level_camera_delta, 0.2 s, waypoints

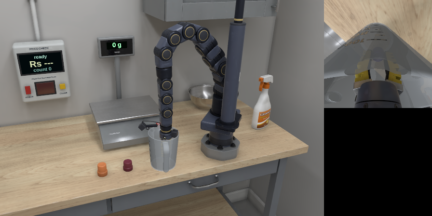R 21 655 1026, 2 100 2, 27 -2 96, 25. Camera 721, 0 42 91, 100 -1 0

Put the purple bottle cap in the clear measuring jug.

R500511500500500500518
